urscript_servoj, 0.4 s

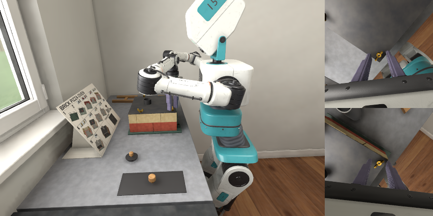R joints 116 71 -97 127 -72 99 114, 336 -293 154, 0 0 -100, -85 -53 0, 44. L joints 100 9 -79 113 104 -98 -110, 291 -20 153, 0 1 -100, -58 -81 0, 44. Torso joints 355. Base. Camera 211 901 521, 14 -92 -37, -99 -14 -3
servoj([2.0273, 1.2430, -1.6958, 2.2134, -1.2635, 1.7303, 1.9951]) # right
rq_move(168) # right
servoj([1.7529, 0.1546, -1.3820, 1.9702, 1.8229, -1.7021, -1.9174]) # left
rq_move(167) # left
set_torso([0.355])
set_base([0.000, 0.000, 0.0000])

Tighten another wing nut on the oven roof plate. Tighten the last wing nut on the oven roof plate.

servoj([1.9991, 1.2417, -1.6674, 2.2160, -1.2713, 1.7393, 1.0846]) # right
rq_move(169) # right
servoj([1.8375, 0.1692, -1.4599, 1.9691, 1.8787, -1.6128, -1.0205]) # left
set_torso([0.356])
